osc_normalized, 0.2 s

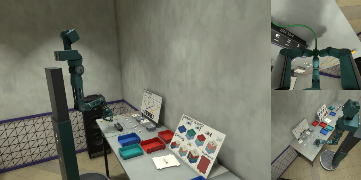R 385 33 67, 30 15 -94, 5 98 17, 13, tips 0 -18 137, 15 9 137, -9 5 133. Base. Camera -498 -1640 825, 58 78 -23, 79 -61 -6

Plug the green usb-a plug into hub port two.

[-0.071, -0.343, 0.004, 0.015, -0.033, 0.028, 1.00, 0.000, 0.000, 0.000, 0.006, 0.000, 0.000, 0.000, 0.000, 0.000, 0.000, 0.000, 0.000]
